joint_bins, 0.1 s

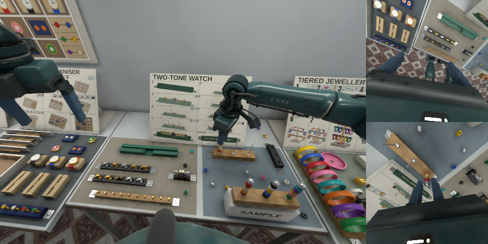R joints 86 46 -89 102 -93 89 -169, 462 -198 100, 0 0 -100, -71 70 0, 23. L joints 114 57 -88 108 -71 107 -126, 403 259 289, 1 0 -100, 0 -100 0, 110. Torso joints 313. Base. Camera 114 -10 491, 76 -9 -64, -11 -99 0

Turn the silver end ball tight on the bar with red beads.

128 128 128 128 128 128 128 0 128 128 128 128 128 128 128 255 128 128 128 128
